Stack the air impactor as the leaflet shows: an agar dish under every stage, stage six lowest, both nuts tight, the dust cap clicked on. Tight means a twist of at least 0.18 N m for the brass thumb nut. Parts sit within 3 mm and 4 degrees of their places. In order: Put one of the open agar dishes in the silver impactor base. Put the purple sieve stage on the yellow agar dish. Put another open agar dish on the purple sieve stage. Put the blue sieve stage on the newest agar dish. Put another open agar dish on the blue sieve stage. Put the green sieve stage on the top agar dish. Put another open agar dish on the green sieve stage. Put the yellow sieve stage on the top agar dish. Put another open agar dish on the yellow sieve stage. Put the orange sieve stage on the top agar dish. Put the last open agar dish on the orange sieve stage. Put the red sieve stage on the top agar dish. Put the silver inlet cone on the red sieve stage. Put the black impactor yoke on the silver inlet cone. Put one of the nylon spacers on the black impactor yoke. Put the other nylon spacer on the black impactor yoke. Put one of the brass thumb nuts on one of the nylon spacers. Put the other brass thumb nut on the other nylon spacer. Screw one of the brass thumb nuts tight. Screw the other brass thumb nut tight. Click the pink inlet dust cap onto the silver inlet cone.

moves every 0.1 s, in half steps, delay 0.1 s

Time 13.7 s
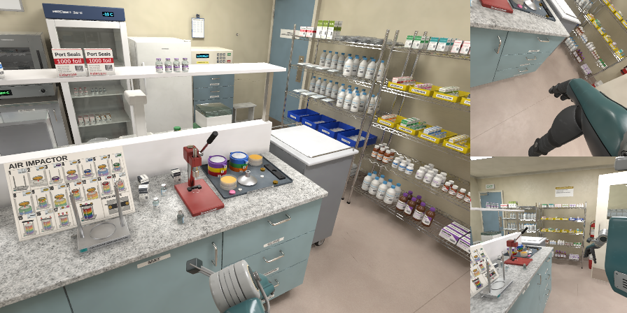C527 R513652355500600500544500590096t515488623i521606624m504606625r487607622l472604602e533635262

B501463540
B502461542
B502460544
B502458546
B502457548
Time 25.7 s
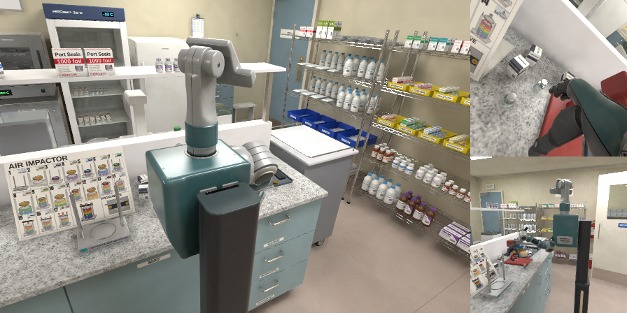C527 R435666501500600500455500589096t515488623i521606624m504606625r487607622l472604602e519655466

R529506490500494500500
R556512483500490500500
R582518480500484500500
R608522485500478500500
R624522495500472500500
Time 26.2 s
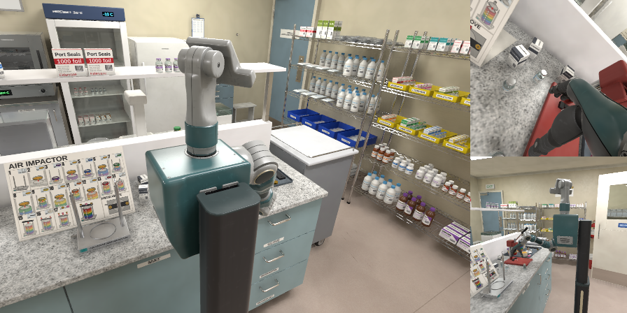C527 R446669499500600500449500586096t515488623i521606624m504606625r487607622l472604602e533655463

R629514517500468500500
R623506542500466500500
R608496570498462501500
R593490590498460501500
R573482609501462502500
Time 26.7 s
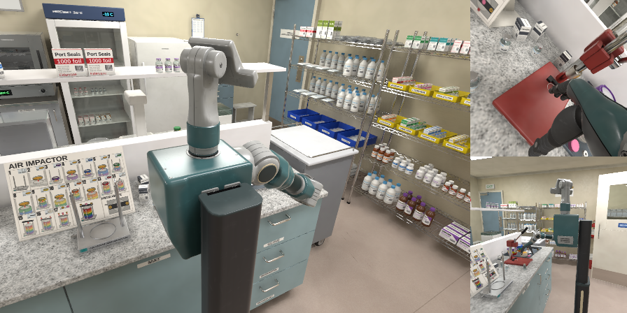C527 R481672509501600500423501563096t515488623i521606624m504606625r487607622l472604602e574630459

R557478617501462502500
R542478622501462502500
R530480621501462502500
R521492606501466502500
R515508589502472499500
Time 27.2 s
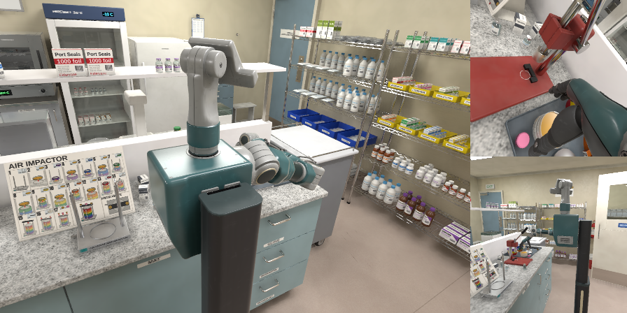C527 R494667541499600499406500533096t515488623i521606624m504606625r487607622l472604602e564627472

R509528558502480499500
R504538531502488499500
R503536510
R501524502
R501512497
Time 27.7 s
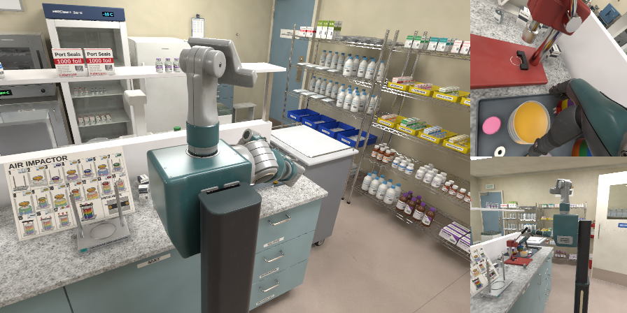C527 R496675553500600500402500521096t515488623i521606624m504606625r487607622l472604602e554629477

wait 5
R500498496
hold
hold
hold
R503506492
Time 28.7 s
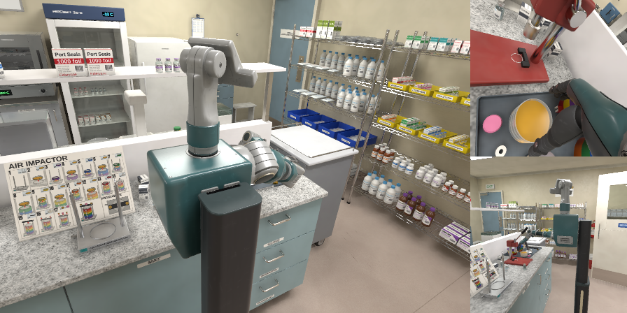C527 R496676553500600500402500521096t515488623i521606624m504606625r487607622l472604602e554630477

R503518487
R504530485
R503536487
R500530491
R497518495
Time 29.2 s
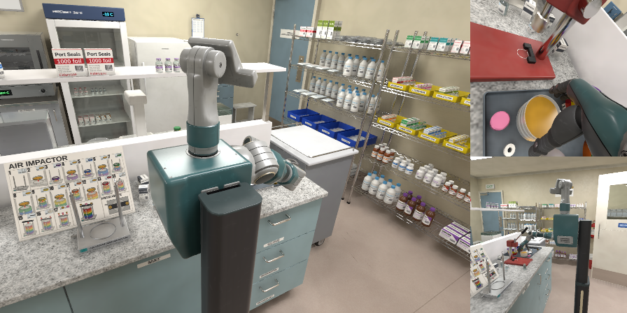C527 R497683551500600500402500521096t515488623i521606624m504606625r487607622l472604602e555632475

R498508496
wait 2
R500498496
Rt500502501i500498501m500497500r500497500l500498501
Rt500508501i500492501m500492500r500492500l500494503
Rt500511501i500489501m500488500r500488500l500492504
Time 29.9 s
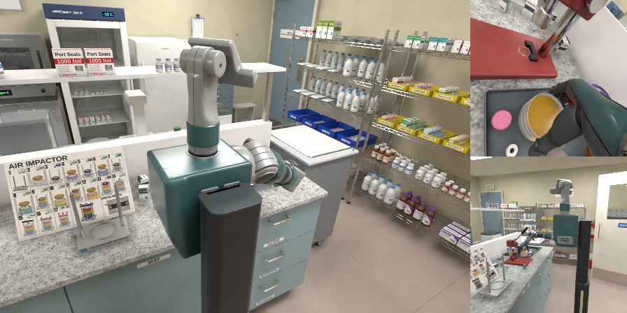C527 R497684551500600500402500521096t515489623i521604625m504605625r488605622l472603603e555633475

Rt500507500i500494500m500489500r500490500
Rt500505500i500496500m500495500r500495500l500496502
Rt500504501i500499500m500501500r500496500l501496502
Rt500511502i500496501m500499500
Rt500517502i500493501m500497500
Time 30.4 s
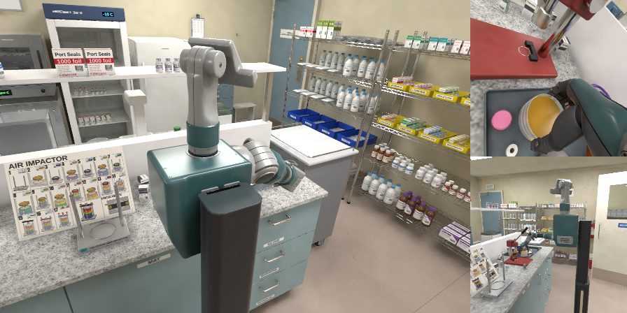C527 R497684551500600500402500521083t515498624i521595625m504596625r488593622l472594607e555633475

Rt500516501i500491501m500495500
Rm500494500
R499496498
R498488496
R500478496i499491501
R500472496
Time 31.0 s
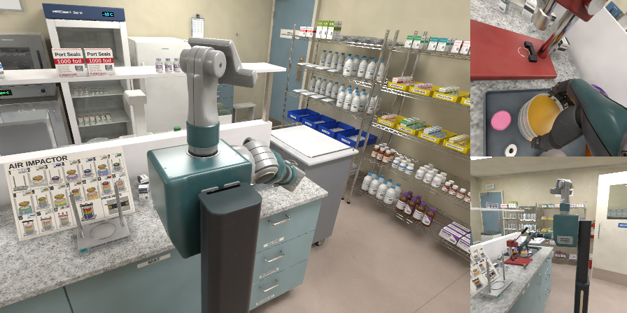C527 R497682551500600500402500521081t515500625i521596625m504596625r488592622l473593608e555632475

R498474496
R499484498
R501492497
hold
hold
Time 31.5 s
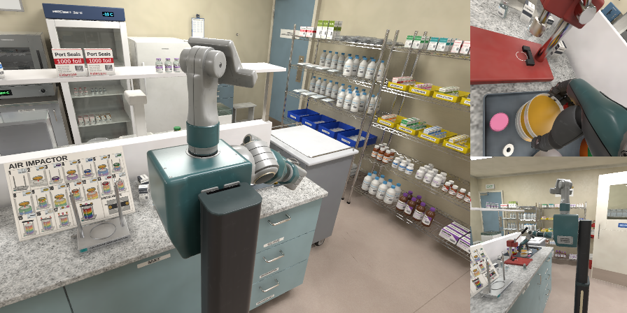C527 R497679551500600500402500521081t515500625i521596625m504596625r488592622l473593608e556631475

R498486496
R498472492500502500500
R500462478500510500500
R501464457500520500500
R505480433502536499500
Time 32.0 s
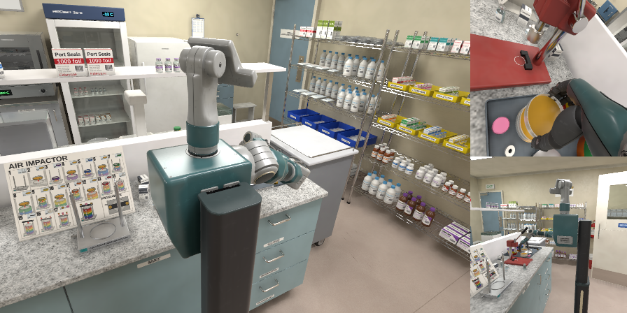C527 R497673548500600500403500526081t515500625i521596625m504596625r488592622l473593608e559630474

R504500413499548498500
R501508406500556500500
R497506408500562500500
R495500409498564501500
R496492411498562501500
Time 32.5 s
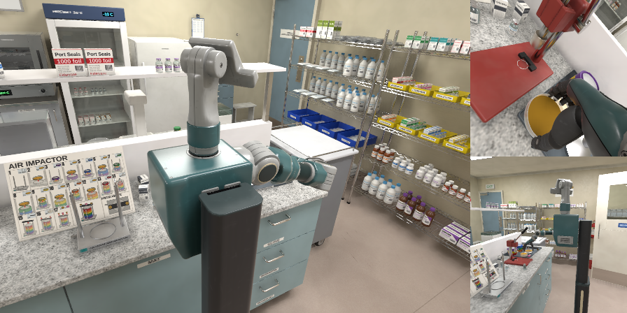C527 R497673526501600501426500568081t515500625i521596625m504596625r488592622l473593608e579622460

R499484416498558501500
R500482422500552500500e507520470
R501482435499542498500e501528475
R502486445499534498500
R502490463497524499500
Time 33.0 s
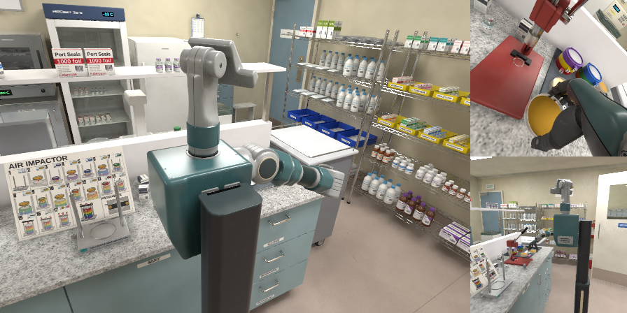C527 R497669506500600501464499593081t515500625i521596625m504596625r487592622l473593608e584623451

R500494478497514499500
R499498489499506498500
hold
hold
hold
hold
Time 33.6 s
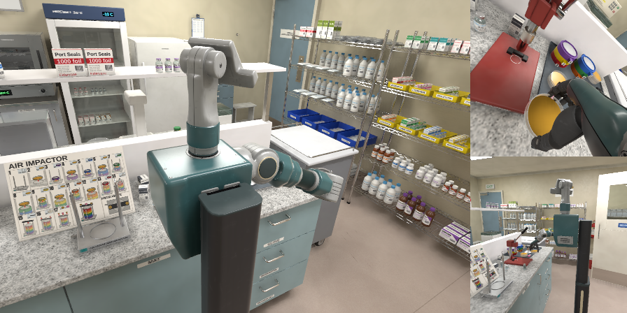C527 R498668502500600500473500596081t515500625i521596625m504596625r487592622l473593608e583627450

hold
R496500497
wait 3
B500500501
B498498506
B495494515
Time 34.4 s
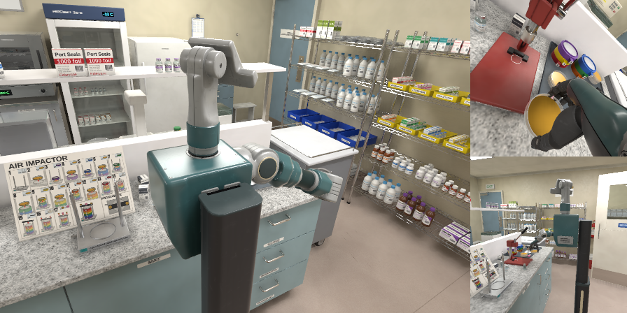C527 R497669502500600500473500596081t515500625i521596625m504596625r487592622l473593608e582627450

B492490524
B490487532
B487484540
B485481548
B483478554
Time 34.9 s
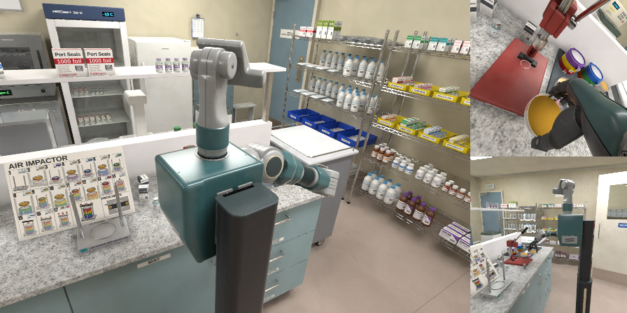C527 R492669501500600500462500593081t515500625i521596625m504596625r487592622l473593608e582627457

B482475560
B480472566
B479470572
B478469576
B477468579
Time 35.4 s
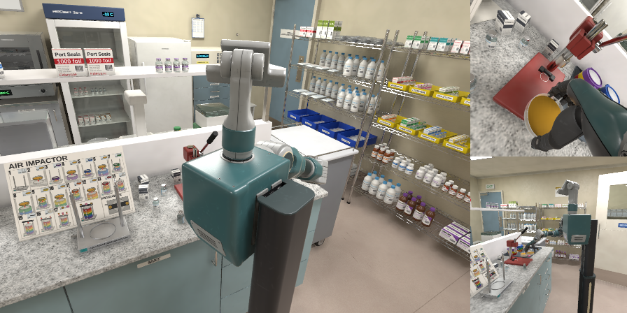C527 R480669498500600500441500581081t515500625i521596625m504596625r487592622l473593608e579627476

B476466581
B475465583
Rt499514500m501494500 B475465584
B475465585
B475466584
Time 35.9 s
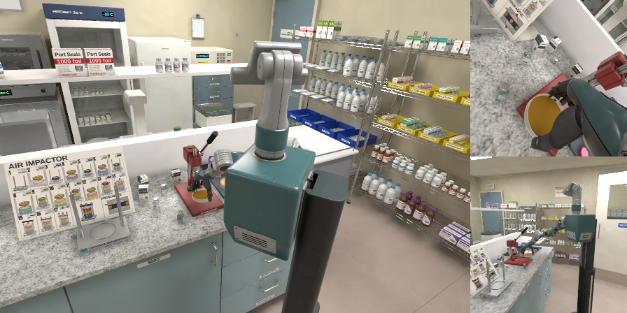C527 R466669488500600500418500557081t514500625i521595625m504596625r488592622l473593608e565627503

B476467582
B477468579
B478468575
B478470571
B480473566
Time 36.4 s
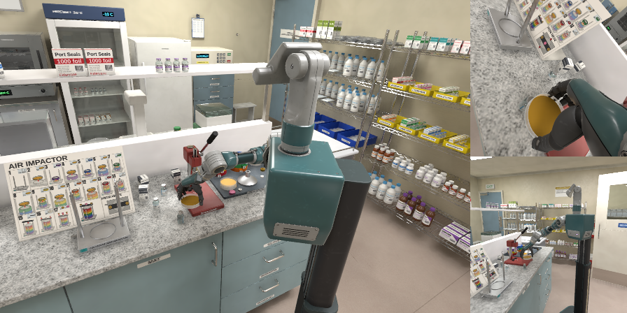C527 R458669478500600500406500534081t514500624i521595625m504596625r488592622l473593608e551627516

Rt501514501 B482476561
B483478554
B485481548
B487484540
B490487532
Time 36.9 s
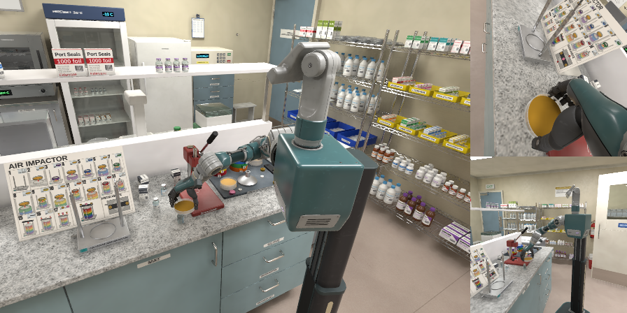C527 R453669468500600500401500512081t515500625i521595625m504596625r488592622l473593608e534627526

B493490524
B495494516
B498497507
hold
hold
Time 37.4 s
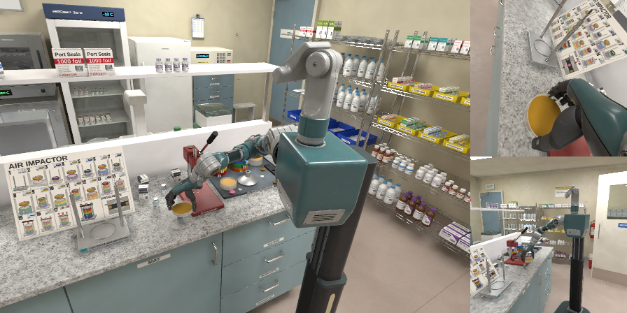C527 R452669466500600500400500507081t515500625i521595625m504596625r488592622l473593608e530627528

hold
Rt502514501
hold
hold
R489500492500502500500
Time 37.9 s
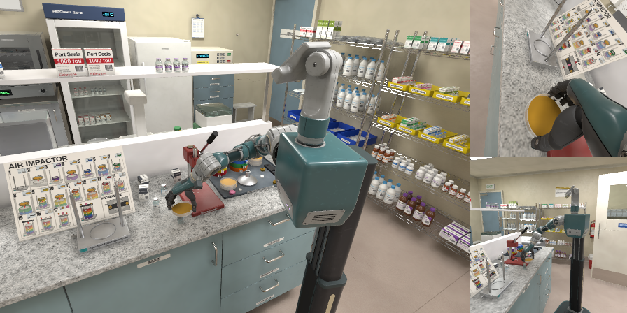C527 R452669466500600500400500507081t516500625i521595625m504596625r488592622l473593608e530627528

R473504482500504500500
R446510470500508500500
R423516459500514500500
R400518442500520500500
R391516428501524501500
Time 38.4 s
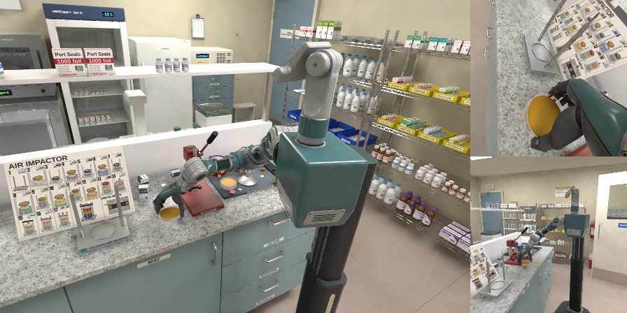C527 R439671460500600500401500515081t516500625i521595625m504596625r488591622l473593608e520638519

R394508411501530501500
R402500402501538501500
R409494398501540501500t499514501
R417492399501540501500
R425492411500536503500
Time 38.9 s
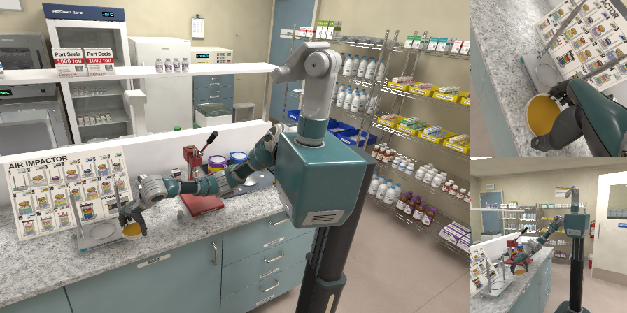C527 R411673436501600500411501545081t516500625i521595625m504596625r488591622l473593608e493651483

R434494427500532503500
R439500463501526501500e451464427
R436504499501520501500
R431510548500514503500
R430516583
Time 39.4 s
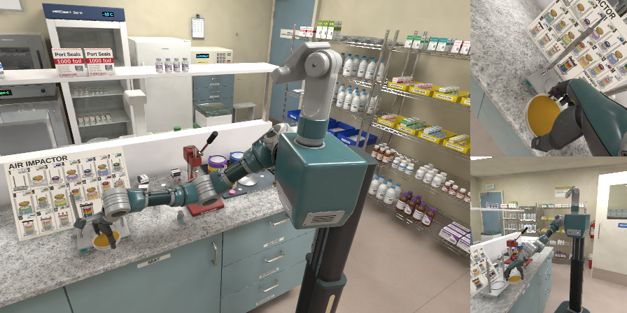C527 R392672425501600501424500565081t515500625i521595625m504596625r488591622l473593608e477643459

R439520597499502501500
R450520591
R463524573
R474526553
R486524531
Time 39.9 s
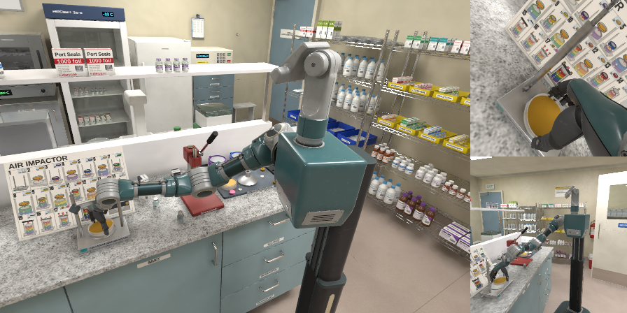C527 R378678447501600500425500567081t515500625i521595625m504596625r488591622l473593608e473638464

R496518516
R501510504
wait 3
R503498500
hold
R504496501
hold
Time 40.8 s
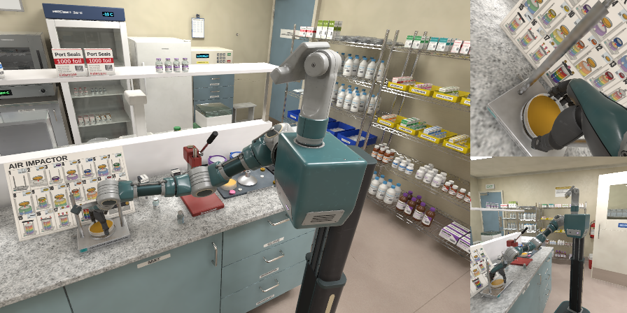C527 R376682450500600500425500567081t515500625i521595625m504596625r488591622l473593608e474638465

hold
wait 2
R501502499
R501506501
R501506501t501513501m500495501
R503506500
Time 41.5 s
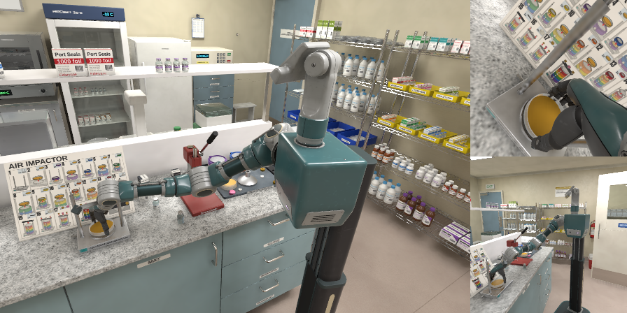C527 R376683451500600500425500566081t515500625i521595625m504596625r488591622l473593608e474638465

R503506500
R503508500
R503506500
R503506497
R504506499
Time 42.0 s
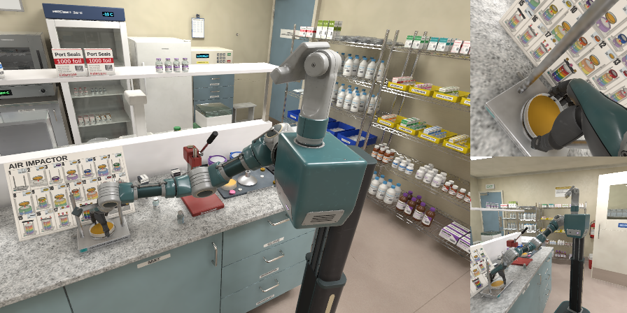C527 R376685451500600500425500567081t515500625i521595625m504596626r488591622l473593608e474638464

R504506499
R503506500
R504508499
R504498499
hold
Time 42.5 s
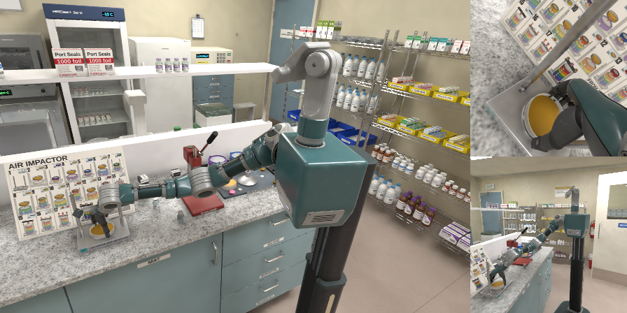C527 R376686451499600500425499566081t515500625i521595625m504596626r488591622l473593608e474638464

R501498499
hold
hold
hold
R504498499
R504498501
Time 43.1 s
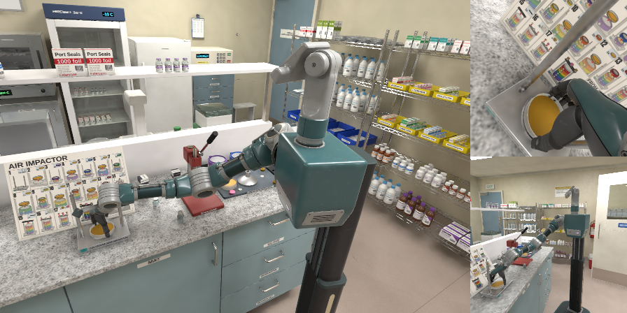C527 R376685451500600500425500567081t515500625i521595625m504596626r488591622l473593608e474638464

hold
hold
R504500499
hold
R504500499
hold
Rt500514501i500490501r500499500l500499500
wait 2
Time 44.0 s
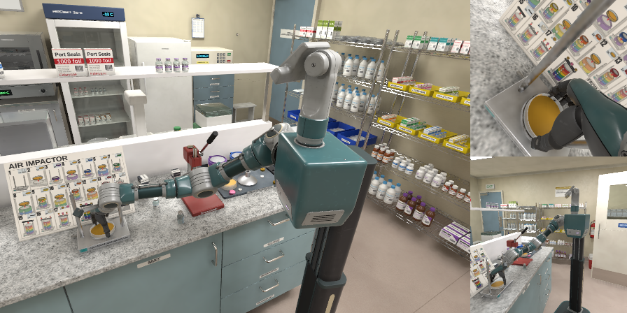C527 R376686451500600500425500567081t515500625i521595625m504596626r488591622l473592608e474639465

Rt500508501i500498500m500497499
Rt500493500i500509497m500503498r500507499l499503499
Rt505475491i500526488m500522491r500518495l498513494
Rt503468485i500530484m500531485r500531489l498523486
Rt500474484i500522487r500531485l498528479
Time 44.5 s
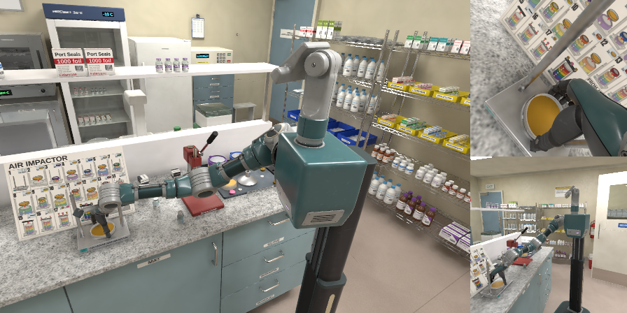C527 R376686451500600500425500567096t516491624i521605622m504602623r487598620l472596606e474639465

Rt496486488i500510492m500512492
Rt497493494i500505496m500506496r500511492
R503498500t496497497r500504497l499504495
R503496500t500502502i500499502m500499502r500498502l501500500
R503486500t500502502i500499501m500499501l500499501
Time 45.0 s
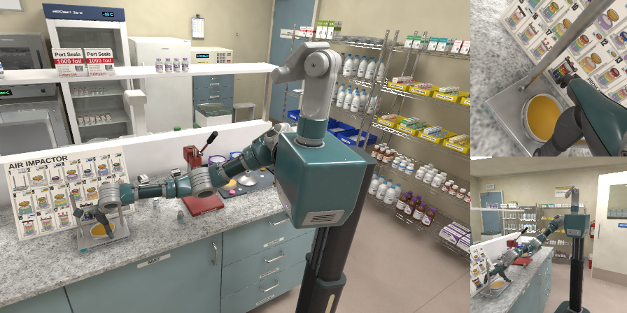C527 R376686451500600500425500567096t514464607i521629607m504629609r487630605l470623586e474639465

R503472497t501509506i499495503m500496502r500497503
R503458497t500502501i500499500m500499500
R503450497t500506504i500496503m500497502
R501458499t500498499i500501501m500500501
R501472499t500502501i500500501m500499500
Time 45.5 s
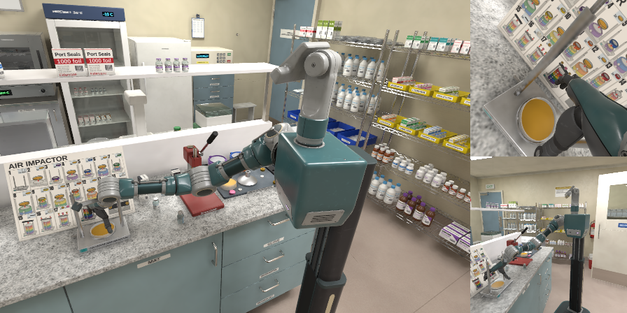C527 R376678451500600500425500567096t515470611i521626610m504626611r487627608l470622587e473637466

Rt500497498m500501500
hold
R504498499m500501500
R504498499
hold
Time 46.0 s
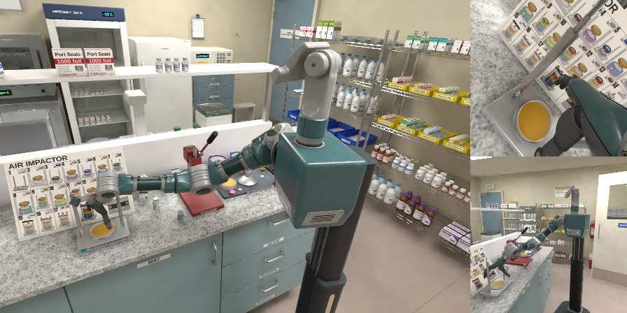C527 R376675451500600500425500567096t515468610i521625611m504626612r487627608l470622587e473636466

Re501504487
Re504510476
Re505514469
R503498497e504510473
Re500504483
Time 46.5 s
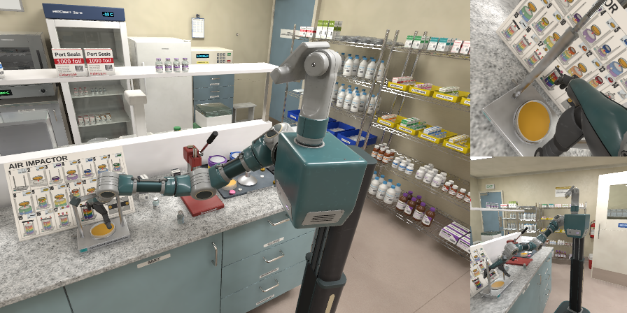C527 R376675451500600500425500567096t515468610i521625611m504626612r487627608l470622587e474639463

hold
hold
R510496487
R517494471
R530494446
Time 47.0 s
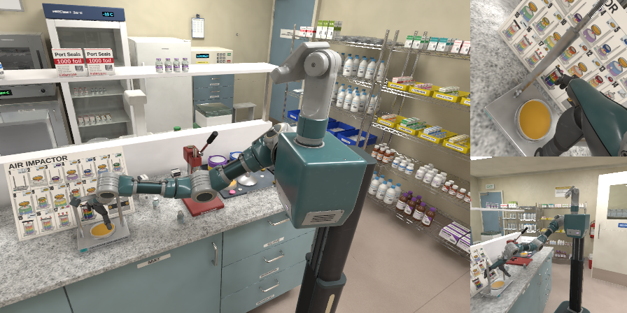C527 R377675450500600500426500567096t515468610i521626611m504626612r487627608l470622587e475640460

R544492426
R561492409500498500500
R571486407500494500500
R585476438500480500500
R594464477499464499500
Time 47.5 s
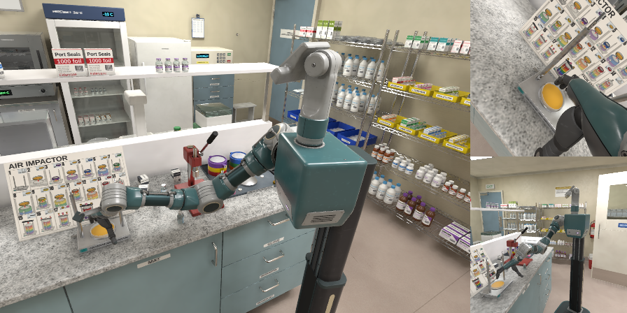C527 R391672429499600500423499564096t515468610i521626611m504626612r487627608l470622587e480647454

R599454527500452497500e549536587
R600448561500446497500e554524614
R596450582499442499500
R593458588499442499500
R596470591500446497500
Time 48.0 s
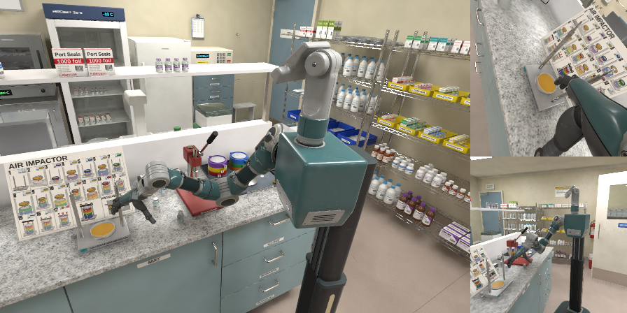C527 R417661441499600500403500523096t515468610i521626611m504626612r487627608l470622587e495656476

R599484590500452497500
R600502589500458500500
R602518588500462500500
R600532586500468500500
R597540583499476499500e653476552
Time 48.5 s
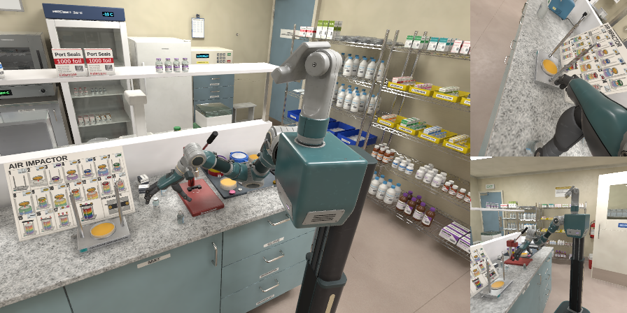C527 R445662467500600500402500481096t515468610i521626611m504626612r487627608l470622587e532651510

R596542582500484497500e653480523
R595540583501490499500e650478503
R593534588501498499500
R593528593501506499500
R592518598501514499500
